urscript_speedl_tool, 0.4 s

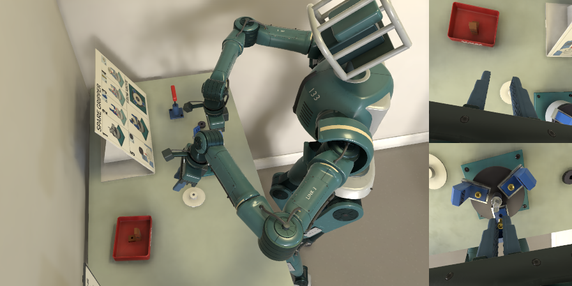R -7 1006 868, -1 100 1, -20 -1 98, 9. L -114 950 638, -45 89 1, 2 0 100, 32. Base. Camera 2006, 0 77 64, 100 1 0

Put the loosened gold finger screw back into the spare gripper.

speedl(in_tool([0.000, 0.001, 0.011, 0.00, 0.00, 0.00]), a=5) # right
rq_move(255) # right
speedl(in_tool([0.000, 0.000, 0.000, 0.00, 0.00, 0.00]), a=5) # left
rq_move(182) # left
set_base([0.000, 0.000, 0.000])
